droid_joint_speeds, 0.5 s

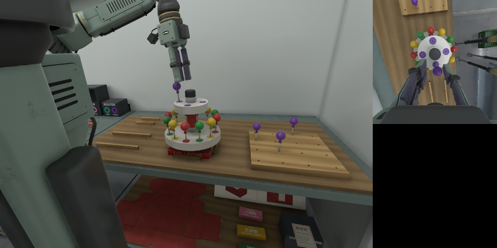R joints -40 119 61 97 47 105 -147, 591 -159 261, -10 -14 -98, -96 28 6, 38. Torso joints 607. Base. Camera 6 -255 335, 92 14 -38, 12 -99 -6

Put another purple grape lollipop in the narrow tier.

[0.64, 0.02, 0.44, -0.22, 0.13, -0.18, -0.17, 0.68, 0.001, 0.000, 0.000, 0.000]
